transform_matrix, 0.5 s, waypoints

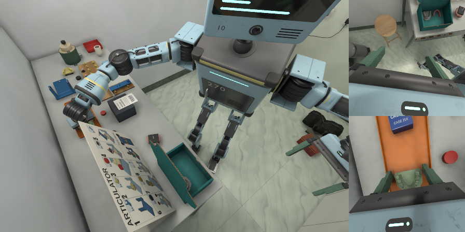R 564 -579 19, -13 -40 -91, -95 31 0, 79. L 404 335 284, 36 -35 -86, -70 -71 0, 110. Base. Camera 753 93 781, -51 -31 -80, -53 85 1
right matrix: -0.280 -0.951 -0.129 0.564 -0.863 0.309 -0.401 -0.579 0.421 -0.001 -0.907 0.019; gripper: 0.079
left matrix: 0.614 -0.700 0.365 0.404 -0.604 -0.714 -0.354 0.335 0.508 -0.003 -0.861 0.284; gripper: 0.110
base: 0.000 0.000 0.000

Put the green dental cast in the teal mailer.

right matrix: -0.284 -0.950 -0.128 0.564 -0.861 0.311 -0.401 -0.579 0.421 -0.003 -0.907 0.019; gripper: 0.063
left matrix: 0.613 -0.699 0.369 0.404 -0.600 -0.716 -0.357 0.335 0.513 -0.002 -0.858 0.283
